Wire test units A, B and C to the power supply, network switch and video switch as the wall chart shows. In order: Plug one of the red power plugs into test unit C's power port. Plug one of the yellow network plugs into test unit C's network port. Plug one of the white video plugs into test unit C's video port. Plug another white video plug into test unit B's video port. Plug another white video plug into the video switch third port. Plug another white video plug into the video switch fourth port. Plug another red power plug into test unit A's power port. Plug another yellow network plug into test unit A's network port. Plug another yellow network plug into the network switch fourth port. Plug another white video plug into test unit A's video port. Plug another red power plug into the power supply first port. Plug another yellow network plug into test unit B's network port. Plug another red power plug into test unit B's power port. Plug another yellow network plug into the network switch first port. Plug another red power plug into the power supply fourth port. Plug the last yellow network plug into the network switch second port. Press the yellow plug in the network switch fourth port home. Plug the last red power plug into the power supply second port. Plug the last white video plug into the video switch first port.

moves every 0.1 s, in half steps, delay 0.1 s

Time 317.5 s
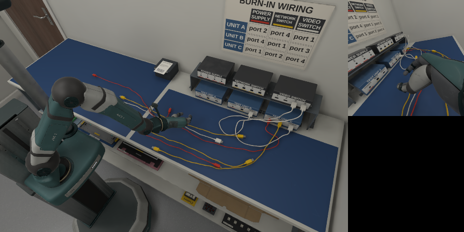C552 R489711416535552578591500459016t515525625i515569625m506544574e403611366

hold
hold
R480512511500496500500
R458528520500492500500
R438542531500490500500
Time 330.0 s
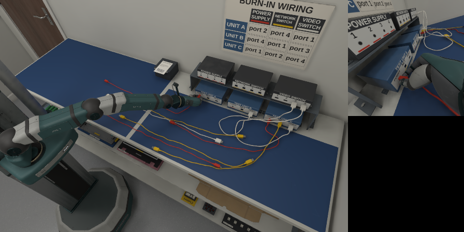C552 R509731464534552579589511455000t515538624i516559626m506545563e389672401

hold
R500500511
hold
hold
R497500507500500500500t502514495i503484495
R497498503t500499500i500499500
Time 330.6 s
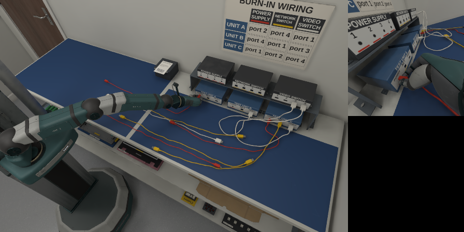C552 R509731464534552579589511455000t515537624i516559626m506545562e389672401

Rt500498500i500502500
Rt499496500i499503499
R497498501t500494500i500504499m500500502
R497492497i500503499m500497504
R493476486m500499505
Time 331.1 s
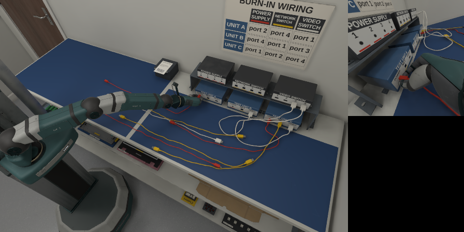C552 R508731464534552579589511455008t515532624i515564626m506545563e389669401

R487460476500502500500i500500499m500498505
R477448463500504500500i500499500m500500507
R472446456m500500505
R474454462499502502500m500501504
R480466471499502502500
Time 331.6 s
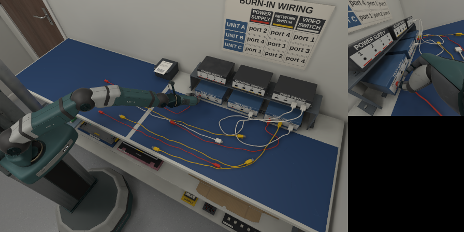C552 R503719455536552578587511452009t515530624i515565625m507543572e386648397

R490482484m500500502
R497494497500500500500
hold
hold
R467496505485490500500t500494500i500505500
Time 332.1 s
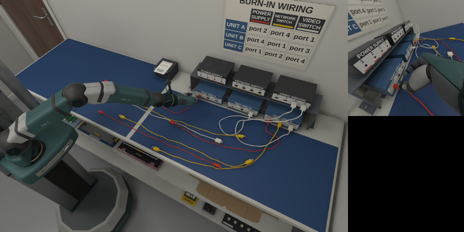C552 R501716452537552577587511451009t515530624i515564625m507543574e385644396

R430492508469478497500
R402486513454466495500
R382486517445458495500
R374486522443452494500
R368486524443448494500
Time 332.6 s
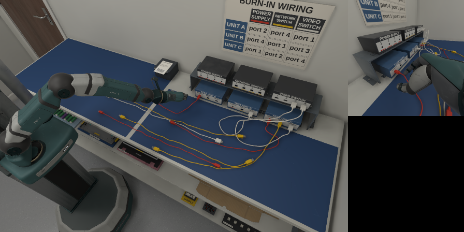C552 R481714454523573564596495472017t515524624i515569625m507543574e376628396

R368488526443444494500
R367488527444440492500
R367490527447438491500
R365490526450436490500
R366490525451434491500
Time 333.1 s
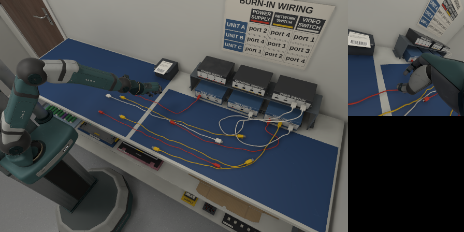C552 R446712458506596526595486530017t515524624i515569625m507543574e358611396

R370492525454434490500
R392494521464442492500
R417496517474456495500
R453498512486476498500
R481500507
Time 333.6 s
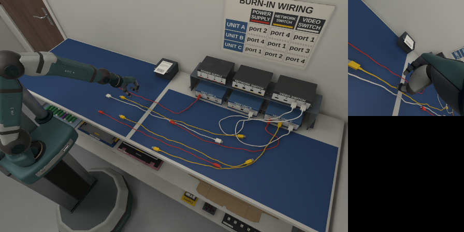C552 R416710461511599493564498577017t515524624i515569625m507543574e344602395

hold
hold
hold
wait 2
R499500502
hold
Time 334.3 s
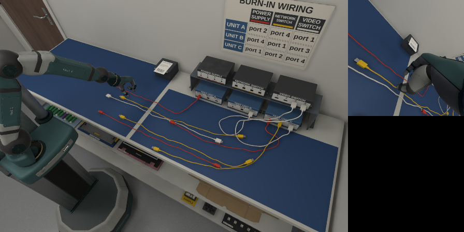C552 R414710462511599492561500579017t515524624i515569625m507543574e343602395

hold
hold
B496500501
B485500503
B475500506
B474500506
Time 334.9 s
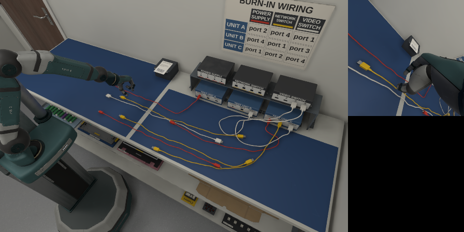C552 R410710465510599492561500579017t515524624i515569625m507543574e341602397

B485500504
R504500495500500500500
hold
hold
hold
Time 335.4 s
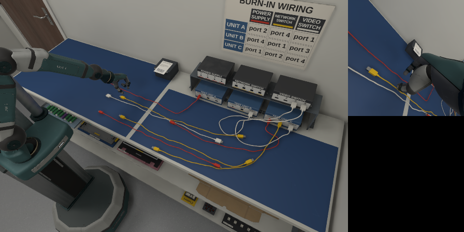C552 R404710469511599492560500580017t515524624i515569625m507543574e334602401

hold
hold
hold
hold
R484520510500496500500
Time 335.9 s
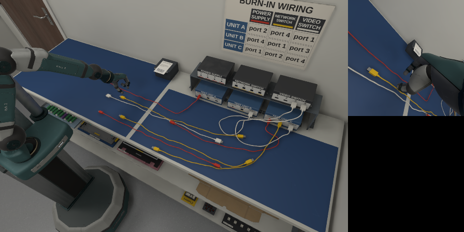C552 R404710469511599492560500580017t515524624i515569625m507543574e334602401

R468538523500492500500
R462544526500490500500
R466538522500492500500
R479524512
hold
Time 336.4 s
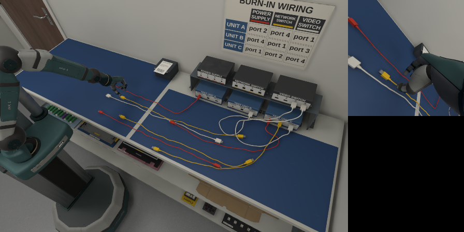C552 R397720474511599492555500584017t515524624i515569625m507543574e335604406

hold
R497498501
hold
hold
R488524512500496500500
R478550523500492500500
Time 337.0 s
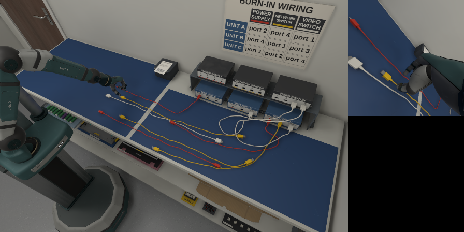C552 R396720474511599493555500584017t515524624i515569625m507543574e335604406

R478558525500492500500
R483554519501494498500
R489544510
R494532504
R497516501
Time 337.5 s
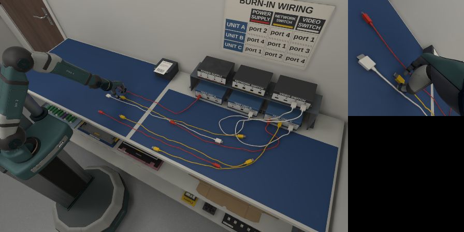C552 R392734479512599493550500587017t515524624i515569625m507543574e340612415

hold
hold
hold
Rt501505500i500495500
hold
Ri500495500
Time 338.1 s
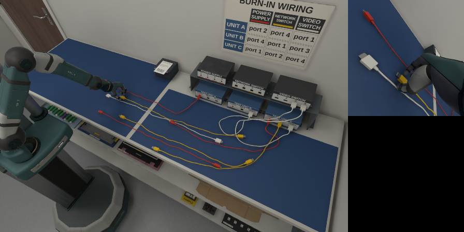C552 R391735479512599493550500587017t515524624i515568625m507543574e340612415

R500506500500500500500t500505500i500495500
Rt501500500i500495500
Ri500495500
R502506501i501494500
Ri501494500
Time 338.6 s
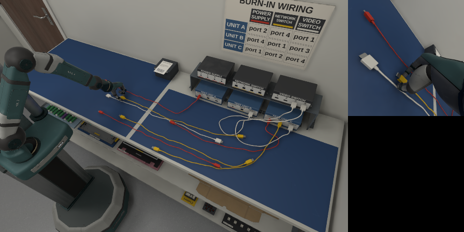C552 R391735479512599493550500587012t515525624i516560626m507543574e340612415

Rt500501500i500494500
Ri500494500
Ri501494499
Rt501504500i501496499
Rt501511498i502491497m500500498
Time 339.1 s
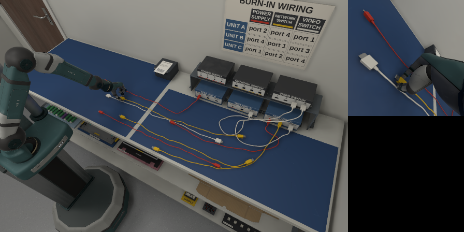C552 R391735479512599493550500587009t515525624i516553626m507543574e340612415

Rt501517496i502485494m500500497
Rt502519495i503483493m500500497
Rm500500497
R500492500m500500497
R500468500t502519495m500500497
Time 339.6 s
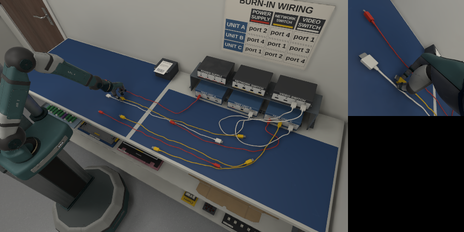C552 R391735479512599493550500587007t515526624i517551625m507543571e340612415

R500462500m500500497
R498478499
R500494500m500500497
hold
Rm500500497
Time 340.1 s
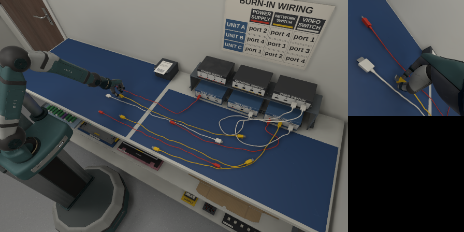C552 R391729479512599493550500587006t515526624i517551626m507543566e337609413

hold
hold
R491500511501516518500m500501499
R481498522500536535500
R475498530496550547500
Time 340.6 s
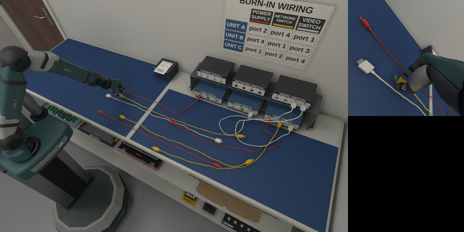C552 R390729480506600493554503584006t515526624i517551626m507544564e337609413

R466498535494560552500
R463498538490566550500
R461498537486568546500
R459498536481570542500
R459500536477570536500
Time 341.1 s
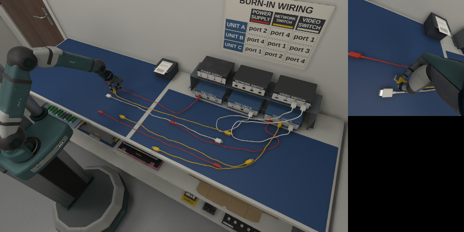C552 R380728490459591496582539542007t514526624i517552626m507544563e338615420

R464510545478556525500
R472520551482538516500
R482524549490518508500
R492520542497502503500
R498510523
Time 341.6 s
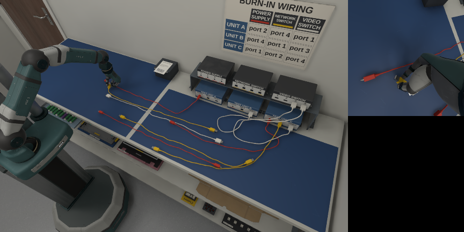C552 R370732503440580504580560496007t514526624i517552626m507544563e339629433

hold
R498500499
hold
Rt503517496i503484494m500501499
Rt501508498i501492497m500501500
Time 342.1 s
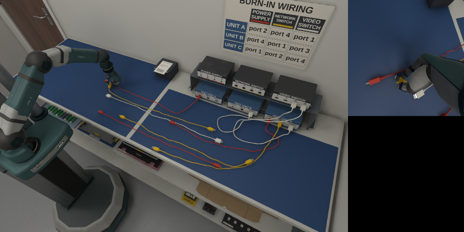C552 R370733505440580503580560497007t514526624i517552626m507544563e339630434

Rt500499500i499500500m500499500
Rt500497500i499502500m500499501
Rt500497500i499507501
Rt501491499i499519499m500500503
Ri499523499m500500506
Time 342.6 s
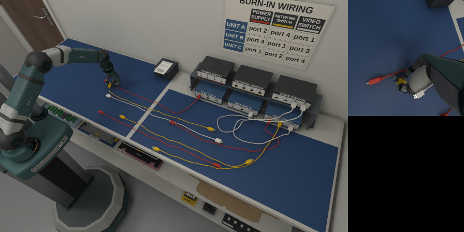C552 R370733505440580504580560497010t513523625i517552626m507544563e339630434

Rt501497500i499518499m500499504
Rt501504500i500505499m500500506
R503484499t501507501i499502501m500500506
R507462499500502500500
R505454489518504490500t500504500
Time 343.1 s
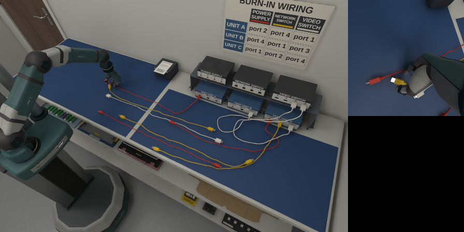C552 R370732505440580504580560497022t515520624i516570625m507543572e339629434

R500466471541508477500t500502500i500499500
R496484456556512468500
R494502451562512465500
R495514454565512464500
R495520454564512465500
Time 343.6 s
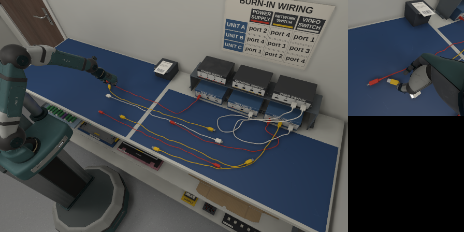C552 R371725499460583539591540509018t515524625i515570626m507544574e332610418

R494520455564510465500
R496520461558508469500
R497520468551508475500
R498514479534504483500
R500508491514502493500
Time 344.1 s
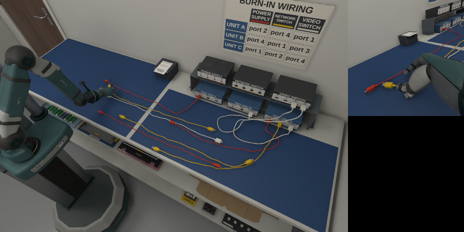C552 R371729489487556582599504513018t515524625i515570626m507544574e337616422

hold
hold
hold
hold
R491504529500494500500
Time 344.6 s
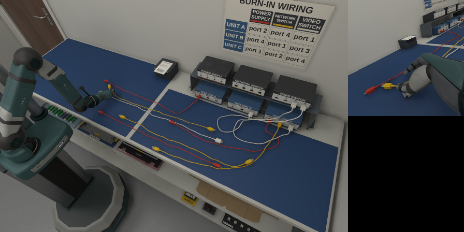C552 R371730488489551585599500513018t515524625i515570626m507544574e339619425

R481510557498490499500
R477518564498488499500
R481520557498490499500
R487522538497494501500
R494522519
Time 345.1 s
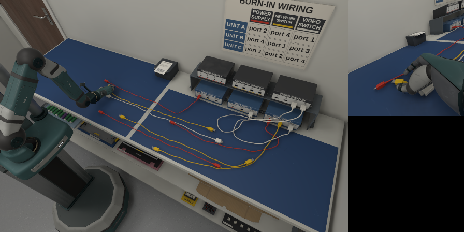C552 R366733501483552583598500520018t515524625i515570626m507544574e336623430

R497514507500498500500
R499504502
hold
R501502498500500500500
Rt499505500i500494500
Rt499505500
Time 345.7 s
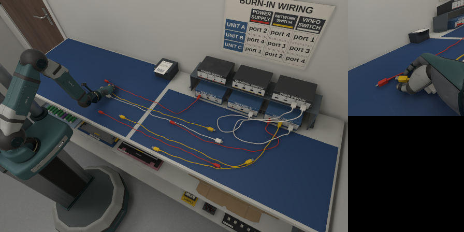C552 R365736504481553583598500522018t516524625i515570626m507544574e337626433

Rt499506500i500493500
Rt499506500i500493500
Ri500492499
Rt499506499i500491499
Rt499506499i501492499
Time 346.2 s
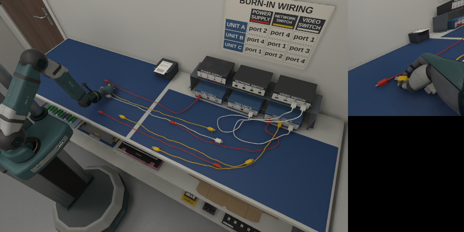C552 R366736504482553583598500522007t516531625i515561626m507544574e337626433

Rt499503499i500498499
Rt500508497i501492497m500500499
Rt500515495i502486495m500500497
R500500500t501519494i503483494
Rt501516495i503485494m500500497
